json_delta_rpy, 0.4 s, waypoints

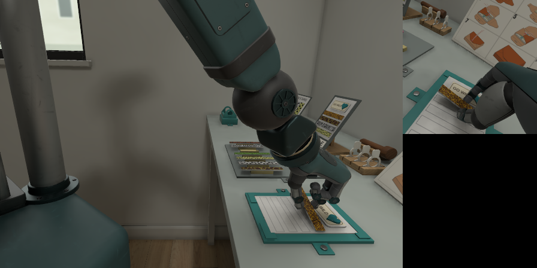R 301 447 881, -17 25 -95, 80 60 2, 3, tips 14 33 124, 16 60 126, 7 43 70. Base. Camera 361 48 1107, -58 77 -28, 80 61 2

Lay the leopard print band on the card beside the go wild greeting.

{"arm": {"position": {"x": -0.1, "y": 0.1, "z": -4.5}, "rotation": {"roll": 0.0, "pitch": -0.1, "yaw": 0.0}, "grip": 0.00, "thumb": {"thumb_x": 0.2, "thumb_y": 3.0, "thumb_z": -0.8}, "index": {"index_x": 0.4, "index_y": -3.1, "index_z": -0.8}, "middle": {"middle_x": 0.0, "middle_y": 0.4, "middle_z": 0.4}}, "base": {"forward": 0.0, "left": 0.0, "turn_left": 0.1}}
